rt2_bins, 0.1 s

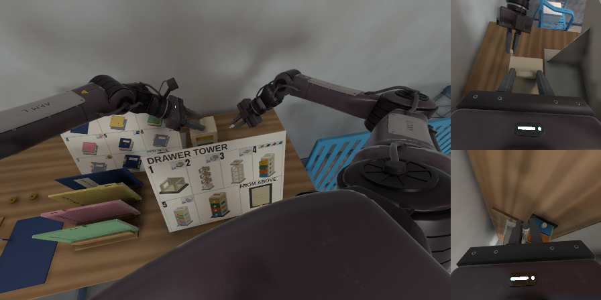R 549 -309 94, 32 55 -77, -91 -5 -41, 14. L 529 -152 209, -20 -74 -64, -97 26 0, 43. Base. Camera 118 -36 649, 49 -26 -83, -47 -88 0

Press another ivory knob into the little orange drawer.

0 119 140 130 137 147 114 254 128 128 128 128 128 128 178 128 128 128
